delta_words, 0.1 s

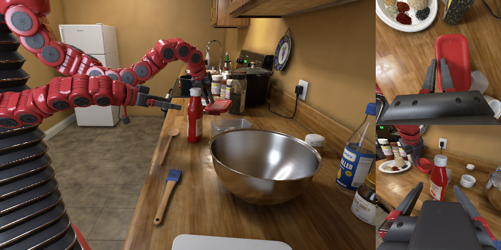R -55 216 754, 85 29 44, 46 0 -89, 80. L 101 266 979, 36 88 32, 90 -24 -36, 11. Camera 374, 0 37 93, 100 0 0

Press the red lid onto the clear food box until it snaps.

R right 0 L right 24 up 10 near 22 cw 13 tipright 2 close 11
